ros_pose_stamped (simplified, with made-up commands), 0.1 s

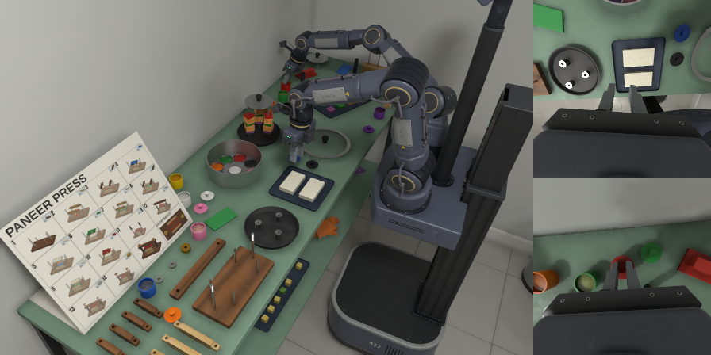R 721 -401 55, 36 -2 -93, -7 -100 0, 13. L 405 241 187, 4 -1 -100, -21 -98 0, 26. Base. Camera 15 1279 1067, 32 -68 -66, -90 -44 1
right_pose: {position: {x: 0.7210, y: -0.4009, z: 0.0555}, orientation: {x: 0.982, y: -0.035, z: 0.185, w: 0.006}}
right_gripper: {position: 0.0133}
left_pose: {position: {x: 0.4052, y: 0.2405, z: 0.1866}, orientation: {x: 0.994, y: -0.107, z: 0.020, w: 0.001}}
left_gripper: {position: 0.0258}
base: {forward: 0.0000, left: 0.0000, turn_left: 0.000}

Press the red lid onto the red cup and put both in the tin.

right_pose: {position: {x: 0.7189, y: -0.3999, z: 0.0420}, orientation: {x: 0.982, y: -0.035, z: 0.184, w: 0.007}}
right_gripper: {position: 0.0000}
left_pose: {position: {x: 0.4048, y: 0.2411, z: 0.1867}, orientation: {x: 0.994, y: -0.107, z: 0.020, w: 0.001}}
